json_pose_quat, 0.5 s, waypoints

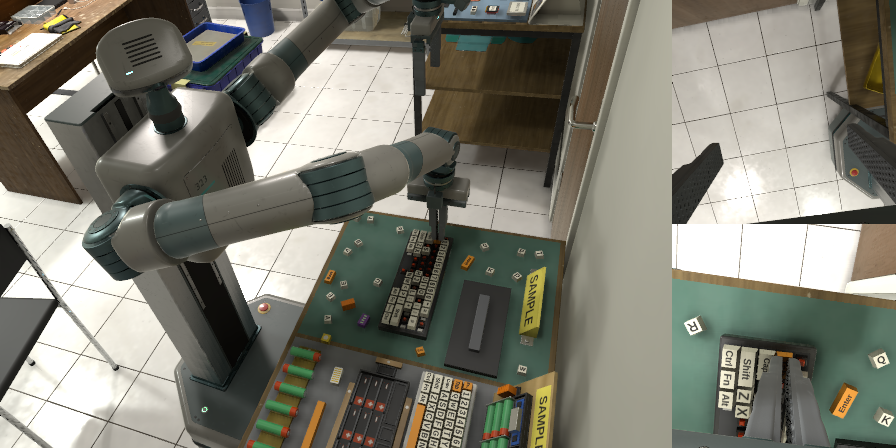R 553 188 44, 0 1 -100, 100 3 0, 5. L 442 505 269, 0 0 -100, 0 -100 0, 128. Base. Camera 768 -665 972, -35 62 -70, 92 38 -13
{"right": {"position": [0.553, 0.188, 0.044], "rotation": [0.001, -0.697, -0.718, -0.004], "gripper": 0.005}, "left": {"position": [0.442, 0.505, 0.269], "rotation": [0.000, -1.000, 0.000, 0.001], "gripper": 0.128}, "base": [0.000, 0.000, 0.000]}

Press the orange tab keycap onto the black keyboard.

{"right": {"position": [0.552, 0.187, 0.026], "rotation": [0.002, -0.696, -0.718, -0.002], "gripper": 0.008}, "left": {"position": [0.443, 0.506, 0.268]}}
